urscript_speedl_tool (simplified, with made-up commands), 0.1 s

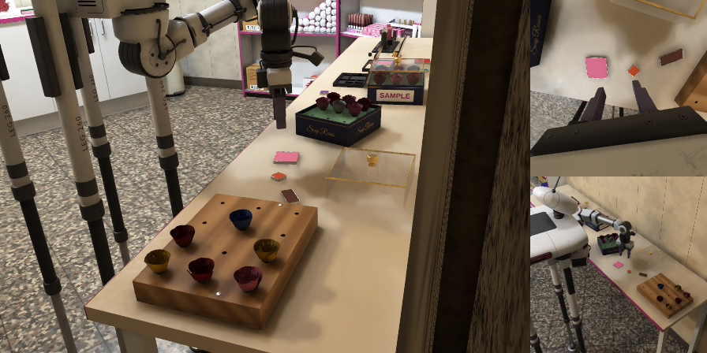R 10 382 1059, 0 100 1, 8 1 -100, 48. Base. Camera 510, -3 44 90, 100 6 0

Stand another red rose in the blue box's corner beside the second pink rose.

speedl(in_tool([-0.126, 0.214, 0.001, 0.00, 0.00, 0.00]), a=5)
rq_move(144)
set_base([0.000, 0.000, 0.00])
